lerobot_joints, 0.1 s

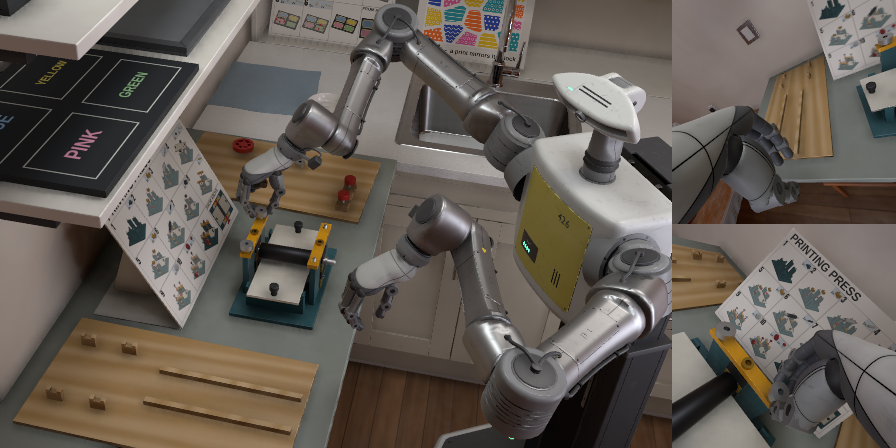R joints 100 87 -107 127 59 -57 83, 619 -351 145, -1 0 -100, 98 -18 -1, 18, tips 16 33 133, 25 69 135, 6 65 134, -11 45 61. L joints 83 50 -63 140 62 -101 101, 526 57 183, 0 -1 -100, -100 2 0, 30, tips 15 -28 134, 25 -74 135, 7 -73 135, -11 -74 131. Torso joints 727. Base. Camera 1001 1096 1235, -29 -75 -60, -95 32 6
{"right_j1.pos": 100.5, "right_j2.pos": 87.1, "right_j3.pos": -106.8, "right_j4.pos": 126.7, "right_j5.pos": 59.1, "right_j6.pos": -57.1, "right_j7.pos": 82.8, "right_grip.pos": 17, "right_thumb_x.pos": 15.8, "right_thumb_y.pos": 33.5, "right_thumb_z.pos": 133.3, "right_index_x.pos": 25.3, "right_index_y.pos": 69.4, "right_index_z.pos": 135.0, "right_middle_x.pos": 6.5, "right_middle_y.pos": 65.3, "right_middle_z.pos": 134.4, "right_ring_x.pos": -10.6, "right_ring_y.pos": 45.5, "right_ring_z.pos": 60.6, "left_j1.pos": 82.5, "left_j2.pos": 49.8, "left_j3.pos": -63.4, "left_j4.pos": 139.6, "left_j5.pos": 61.7, "left_j6.pos": -101.3, "left_j7.pos": 100.8, "left_grip.pos": 28, "left_thumb_x.pos": 14.8, "left_thumb_y.pos": -27.7, "left_thumb_z.pos": 134.1, "left_index_x.pos": 25.4, "left_index_y.pos": -73.7, "left_index_z.pos": 135.5, "left_middle_x.pos": 7.0, "left_middle_y.pos": -73.3, "left_middle_z.pos": 135.1, "left_ring_x.pos": -11.2, "left_ring_y.pos": -74.0, "left_ring_z.pos": 131.3, "t1.pos": 726.9, "forward.pos": 0.0, "left.pos": 0.0, "turn_left.pos": 0.0}

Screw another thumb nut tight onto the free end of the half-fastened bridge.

{"right_j1.pos": 102.3, "right_j2.pos": 79.1, "right_j3.pos": -106.5, "right_j4.pos": 125.6, "right_j5.pos": 62.6, "right_j6.pos": -77.8, "right_j7.pos": 112.0, "right_grip.pos": 3, "right_thumb_x.pos": 16.9, "right_thumb_y.pos": 51.5, "right_thumb_z.pos": 127.2, "right_index_x.pos": 24.0, "right_index_y.pos": 61.7, "right_index_z.pos": 132.7, "right_middle_x.pos": 6.3, "right_middle_y.pos": 58.1, "right_middle_z.pos": 131.2, "right_ring_x.pos": -11.6, "right_ring_y.pos": 46.2, "right_ring_z.pos": 60.0, "left_j1.pos": 82.4, "left_j2.pos": 49.8, "left_j3.pos": -63.4, "left_j4.pos": 139.4, "left_j5.pos": 61.6, "left_j6.pos": -101.1, "left_j7.pos": 100.7, "left_grip.pos": 28, "left_thumb_x.pos": 14.7, "left_thumb_y.pos": -27.8, "left_thumb_z.pos": 134.1, "left_index_x.pos": 24.7, "left_index_y.pos": -74.4, "left_index_z.pos": 135.5, "left_middle_x.pos": 7.0, "left_middle_y.pos": -72.6, "left_middle_z.pos": 135.2, "left_ring_x.pos": -11.1, "left_ring_y.pos": -74.0, "left_ring_z.pos": 131.2, "t1.pos": 727.1, "forward.pos": 0.1, "left.pos": 0.1, "turn_left.pos": 0.0}
